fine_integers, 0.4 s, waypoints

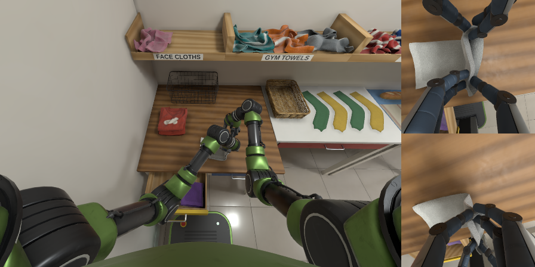R 588 -170 872, -12 2 -99, -28 -96 1, 0, tips 0 1 144, 12 17 144, -12 12 149. L 494 -155 873, 28 -5 -96, -29 -96 -3, 1, tips 0 11 145, 12 -6 147, -12 -8 147. Base. Head 0 57. Camera 104 -1 1639, 54 0 -84, 0 -100 0
58841,-17035,87245,-31028,4377,1835,0,0,54,14442,1152,1714,14367,-1151,1227,14940,49357,-15479,87292,30649,-4574,4527,114,0,1124,14461,1151,-571,14702,-1152,-827,14705,0,0,0,-3,9989

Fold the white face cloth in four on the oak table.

59296,-11518,87357,-32300,4507,1018,0,0,2115,13084,1151,1175,14202,-1152,-1668,13587,49824,-9883,87475,28803,-4758,5067,0,0,-676,13561,1152,1029,13901,-1152,934,13857,12,-1,2,-3,9979
